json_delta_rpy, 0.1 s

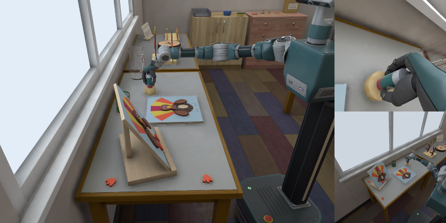R 676 -529 68, 0 0 -100, 77 -64 0, 29, tips 15 20 124, 24 65 125, 6 62 125, -10 40 66, -22 39 60. Base. Camera 807 847 685, -15 -85 -51, -98 18 -1

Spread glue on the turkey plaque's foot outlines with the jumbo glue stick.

{"arm": {"grip": 0.26, "thumb": {"thumb_x": -0.1, "thumb_y": 2.6, "thumb_z": 0.1}, "index": {"index_x": -0.5, "index_y": -1.4, "index_z": 0.0}}}
